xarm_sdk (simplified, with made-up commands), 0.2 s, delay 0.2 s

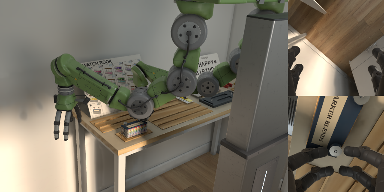R 442 117 52, 3 -6 -100, 90 44 0, 23, tips 18 -19 131, 18 20 131, -18 12 130, -18 -12 130. L 382 509 143, 0 0 -100, -72 69 0, 126, tips 18 72 147, 18 -72 147, -18 -71 147, -18 71 147. Base. Camera -591 863 711, 74 -55 -39, -58 -82 4
right.set_servo_cartesian([442.1, 117.0, 52.0, -179.9, 3.9, 116.1])
right.set_gripper_position(158)
right.move_thumb(17.9, -19.4, 130.9)
right.move_index(18.4, 20.0, 130.8)
right.move_middle(-18.4, 12.0, 129.9)
right.move_ring(-18.4, -11.8, 130.1)
left.set_servo_cartesian([381.7, 509.4, 143.4, -179.8, -0.2, -133.6])
left.set_gripper_position(850)
left.move_thumb(18.4, 71.7, 146.6)
left.move_index(18.4, -71.8, 146.8)
left.move_middle(-18.4, -71.1, 146.7)
left.move_ring(-18.4, 71.3, 146.9)
base.move(0.0, 0.0, 0.0)

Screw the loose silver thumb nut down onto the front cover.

right.set_servo_cartesian([444.9, 118.2, 60.6, -180.1, 4.3, 126.5])
right.set_gripper_position(129)
right.move_thumb(17.9, -17.4, 130.9)
right.move_index(18.4, 18.3, 130.4)
right.move_middle(-18.4, 17.5, 130.9)
right.move_ring(-18.4, -16.5, 130.1)
left.set_servo_cartesian([381.6, 509.5, 143.4, -179.9, -0.2, -133.6])
left.move_thumb(18.4, 71.7, 146.7)
left.move_index(18.4, -71.7, 146.9)
left.move_middle(-18.4, -70.8, 146.8)
left.move_ring(-18.4, 71.2, 147.0)
base.move(0.0, -0.1, 0.0)
